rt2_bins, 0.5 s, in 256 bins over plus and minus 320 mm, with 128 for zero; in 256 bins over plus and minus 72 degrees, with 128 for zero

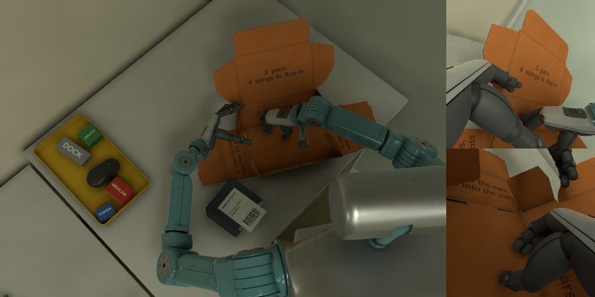R 555 57 776, -1 -2 -100, 63 78 -2, 37, tips 16 17 124, 21 67 124, 4 71 124. L 555 161 874, 0 -98 -19, -100 0 -1, 96, tips 15 12 123, 21 -102 126, 4 -107 125. Base. Camera -79 329 2180, 40 -7 -92, -18 -98 -1

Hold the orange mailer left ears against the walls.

0 128 128 128 128 128 128 152 128 128 128 128 128 128 128 128 128 129 128 127 128 128 128 1 128 128 128 128 128 128 128 128 128 128 128 128
